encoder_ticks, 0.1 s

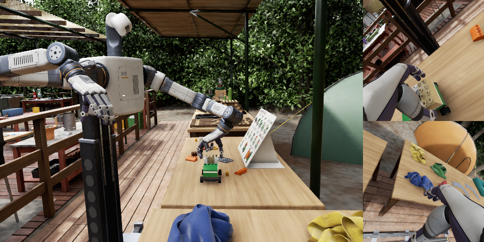R joints 83 115 -72 131 -92 61 -160, 359 -451 357, 0 0 -100, 100 0 0, 96, tips 15 -12 123, 21 106 124, 4 106 125, -13 107 122, -28 104 102. L joints 58 27 -71 73 95 -102 -116, 481 140 98, 0 0 -100, 94 33 0, 81, tips 15 1 124, 24 -95 126, 6 -94 125, -10 -42 58, -21 -41 52. Torso joints 731. Base. Camera 985 -1054 468, -48 87 -15, 88 48 -4
2989,3356,1226,3542,1000,2743,225,96,15,-12,123,21,106,124,4,106,125,-13,107,122,-28,104,102,2711,2355,1235,2875,3133,888,727,81,15,1,124,24,-95,126,6,-94,125,-10,-42,58,-21,-41,52,731,0,0,2048

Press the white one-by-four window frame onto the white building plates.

2989,3357,1225,3542,1000,2742,225,96,15,-12,123,21,106,124,4,106,125,-13,107,122,-28,104,102,2711,2355,1235,2876,3133,889,728,96,15,13,122,23,-104,124,6,-107,125,-10,-41,63,-21,-39,58,731,0,0,2048
